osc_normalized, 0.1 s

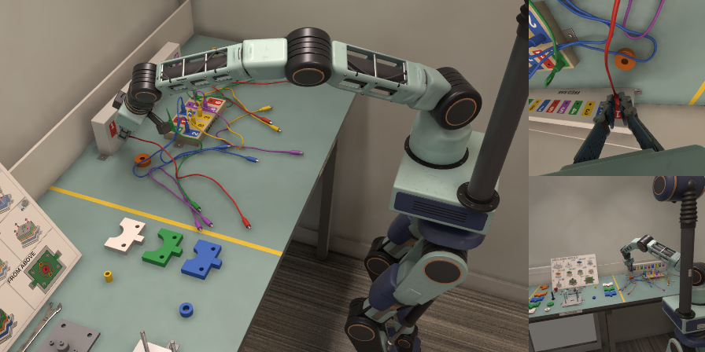R 782 179 1007, 51 -27 -82, -1 95 -32, 10. Base. Camera 26 1138 1928, 27 -69 -68, -93 -36 0

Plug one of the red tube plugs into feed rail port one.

[0.010, 0.004, 0.000, 0.000, 0.000, 0.000, 1.00, 0.000, 0.000, 0.000]
